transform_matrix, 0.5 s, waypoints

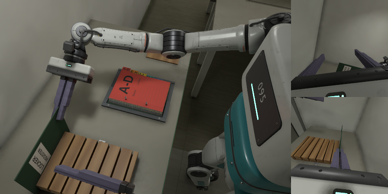R 650 11 140, 10 85 -51, 99 -12 0, 5. L 523 277 297, 99 -16 -4, -12 -89 44, 128. Base. Camera 379 325 735, 3 -59 -81, -99 -14 6
right matrix: 0.061 0.993 0.102 0.650 0.509 -0.119 0.852 0.011 0.858 0.000 -0.513 0.140; gripper: 0.005
left matrix: 0.109 -0.124 0.986 0.523 0.428 -0.890 -0.159 0.277 0.897 0.440 -0.044 0.297; gripper: 0.128
base: 0.000 0.000 0.000

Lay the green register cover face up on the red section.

right matrix: 0.066 0.993 0.102 0.649 0.502 -0.121 0.856 0.003 0.862 -0.005 -0.507 0.154; gripper: 0.001
left matrix: 0.111 -0.131 0.985 0.523 0.427 -0.889 -0.166 0.277 0.898 0.439 -0.043 0.296
